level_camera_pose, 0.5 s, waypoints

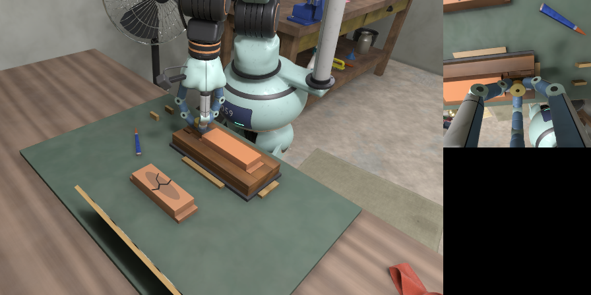R -16 391 598, 0 100 -1, -17 1 99, 22, tips 0 -18 147, 18 9 147, -16 10 146. Base. Camera 468, 5 61 79, 100 -7 0
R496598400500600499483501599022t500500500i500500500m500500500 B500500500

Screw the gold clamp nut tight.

R496598400500600500502500600007t500508496i492495495m506494496
